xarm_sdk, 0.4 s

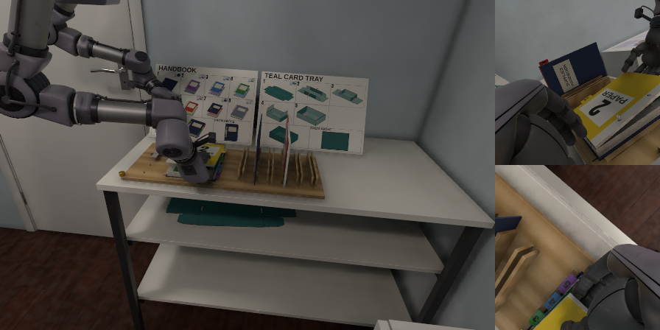R 281 -113 72, 37 90 -23, 10 -29 -95, 16, tips 16 32 124, 22 65 125, 5 61 125, -12 61 121, -30 58 109. L 181 164 105, 11 -42 -90, -81 49 -33, 30, tips 15 -24 124, 22 -69 126, 5 -69 125, -11 -40 66, -27 -38 60. Base. Camera 193 -885 491, 23 85 -48, 97 -24 5
right.set_servo_cartesian([281.2, -112.6, 71.8, -103.6, -11.3, -19.6])
right.set_gripper_position(138)
right.move_thumb(16.0, 32.4, 124.1)
right.move_index(22.0, 64.6, 125.0)
right.move_middle(5.0, 61.4, 125.0)
right.move_ring(-12.0, 60.7, 121.1)
right.move_little(-30.4, 58.0, 109.0)
left.set_servo_cartesian([181.4, 164.4, 104.5, -160.0, -16.8, -127.3])
left.set_gripper_position(264)
left.move_thumb(14.8, -24.2, 124.0)
left.move_index(22.4, -69.0, 125.5)
left.move_middle(5.0, -68.9, 125.0)
left.move_ring(-11.3, -39.9, 66.0)
left.move_little(-27.1, -37.7, 59.7)
base.move(0.0, 0.0, 0.0)

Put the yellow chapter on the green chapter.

right.set_servo_cartesian([276.7, -127.4, 63.2, -103.6, -11.3, -19.7])
right.set_gripper_position(154)
right.move_thumb(15.0, 31.4, 124.1)
right.move_index(22.3, 63.8, 125.0)
right.move_middle(5.0, 63.3, 125.0)
right.move_ring(-12.5, 62.1, 121.2)
right.move_little(-31.4, 64.0, 109.0)
left.set_servo_cartesian([181.4, 164.1, 104.5, -160.0, -16.8, -127.3])
left.set_gripper_position(266)
left.move_thumb(14.8, -24.1, 124.0)
left.move_index(22.2, -69.2, 125.5)
left.move_middle(5.0, -69.1, 125.1)
left.move_ring(-11.3, -39.9, 66.1)
left.move_little(-27.1, -37.9, 59.5)
base.move(0.0, -0.1, 0.0)
